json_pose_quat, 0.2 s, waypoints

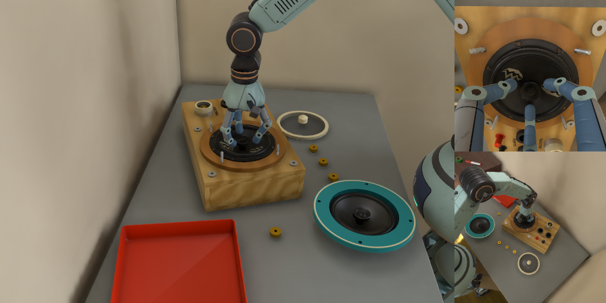R 527 71 121, -1 0 -100, 100 0 -1, 48, tips 0 -32 147, 28 16 147, -28 16 146. Base. Camera 318 918 688, 23 -78 -58, -96 -28 1
{"arm": {"position": [0.527, 0.071, 0.121], "rotation": [0.002, -0.708, -0.706, 0.002], "gripper": 0.048, "thumb": [0.000, -0.032, 0.147], "index": [0.028, 0.016, 0.147], "middle": [-0.028, 0.016, 0.146]}, "base": [0.000, 0.000, 0.000]}

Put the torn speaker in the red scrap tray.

{"arm": {"position": [0.527, 0.071, 0.107], "rotation": [0.001, -0.708, -0.706, 0.001], "index": [0.027, 0.016, 0.147]}}
